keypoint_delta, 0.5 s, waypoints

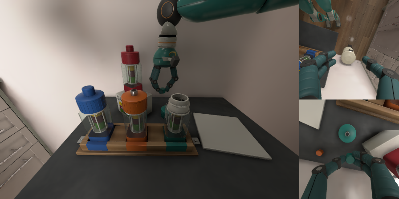R 56 163 370, 0 100 0, -96 0 -28, 14, tips 0 -16 145, 12 15 146, -12 16 146. L -344 29 57, -1 100 -8, -97 -3 -24, 65, tips 0 41 145, 12 -40 147, -12 -40 147. Base. Head -22 30. Camera 259, 0 50 87, 100 0 0

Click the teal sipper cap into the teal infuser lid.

R521517447486500496513500502t500509496i500492497m500492497 L500500500496500500505500501t500501500i500500500m500500500 B500500500 E501500
